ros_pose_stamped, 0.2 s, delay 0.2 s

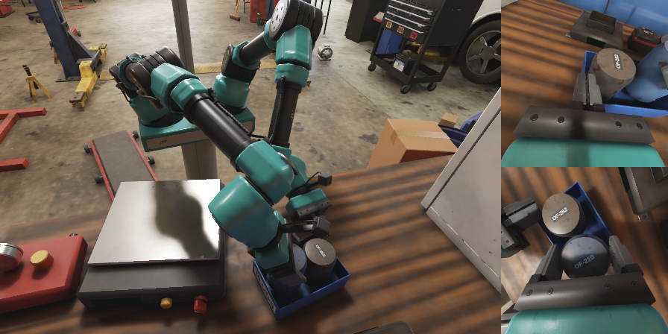R 856 30 936, 20 53 -83, 94 -34 0, 74. L 802 150 891, 95 7 -30, 8 -100 0, 2. Camera 1082 -161 1431, -69 29 -66, 36 93 3
right_pose: {position: {x: 0.8563, y: 0.0302, z: 0.9362}, orientation: {x: -0.784, y: -0.547, z: -0.241, w: 0.167}}
right_gripper: {position: 0.0744}
left_pose: {position: {x: 0.8022, y: 0.1504, z: 0.8911}, orientation: {x: -0.806, y: -0.031, z: -0.591, w: 0.022}}
left_gripper: {position: 0.0022}

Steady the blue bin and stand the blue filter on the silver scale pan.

right_pose: {position: {x: 0.8199, y: -0.0044, z: 1.0040}, orientation: {x: -0.795, y: -0.531, z: -0.245, w: 0.162}}
right_gripper: {position: 0.0580}
left_pose: {position: {x: 0.8022, y: 0.1504, z: 0.8892}, orientation: {x: -0.807, y: -0.033, z: -0.590, w: 0.023}}
left_gripper: {position: 0.0000}
